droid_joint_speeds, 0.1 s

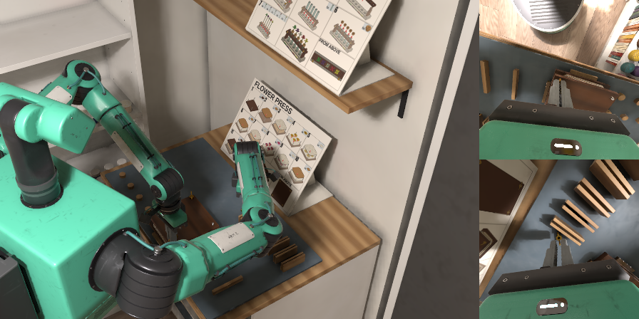R joints 63 3 -71 48 59 -84 -74, 718 -18 58, 0 0 -100, -89 -45 0, 9. L joints 94 19 -126 112 80 -56 -100, 448 59 87, -1 0 -100, 24 97 -1, 2. Torso joints 772. Base. Camera -385 -789 1366, 62 45 -64, 59 -81 0

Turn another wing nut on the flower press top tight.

[0.00, 0.01, 0.00, 0.01, 0.00, 0.00, 0.00, 0.91, 0.09, -0.09, -0.11, -0.02, 0.07, 0.09, -2.22, 1.00, 0.000, 0.000, 0.000, 0.00]
